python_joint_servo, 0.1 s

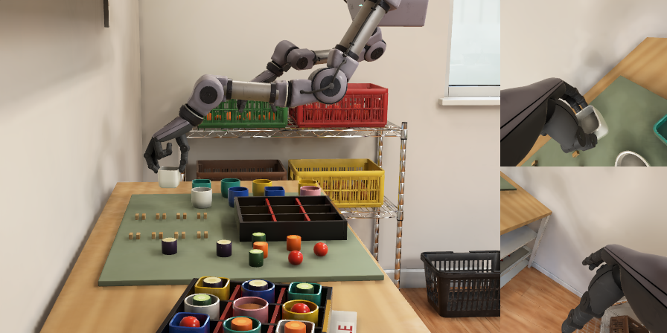R joints -35 45 130 16 -54 34, 340 -380 190, 0 0 -100, 100 0 0, 96, tips 15 -12 123, 26 105 124, 5 106 125, -16 106 122, -40 102 103. L joints 24 4 70 10 -58 -11, 621 293 120, 0 1 -100, -99 14 0, 47, tips 14 -15 124, 23 -77 125, 5 -77 125, -12 -41 58, -27 -38 54. Torso joints 732. Base. Camera 535 2062 478, -7 -98 -20, -100 7 0
right.servo_j([-0.607, 0.793, 2.270, 0.279, -0.945, 0.601])
right.gripper.move(0.096)
right.move_thumb(0.015, -0.012, 0.123)
right.move_index(0.026, 0.105, 0.124)
right.move_middle(0.005, 0.106, 0.125)
right.move_ring(-0.016, 0.106, 0.122)
right.move_little(-0.040, 0.102, 0.103)
left.servo_j([0.427, 0.076, 1.230, 0.178, -1.018, -0.196])
left.gripper.move(0.047)
left.move_thumb(0.014, -0.015, 0.124)
left.move_index(0.023, -0.077, 0.125)
left.move_middle(0.005, -0.077, 0.125)
left.move_ring(-0.012, -0.041, 0.058)
left.move_little(-0.027, -0.038, 0.054)
torso.move(0.732)
base.move(0.000, 0.000, 0.000)

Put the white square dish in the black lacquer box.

right.servo_j([-0.606, 0.791, 2.270, 0.278, -0.946, 0.600])
left.servo_j([0.327, 0.197, 1.411, 0.406, -1.133, -0.365])
left.gripper.move(0.032)
left.move_thumb(0.015, -0.027, 0.123)
left.move_index(0.022, -0.071, 0.125)
left.move_middle(0.005, -0.071, 0.124)
left.move_ring(-0.011, -0.041, 0.057)
left.move_little(-0.027, -0.038, 0.053)
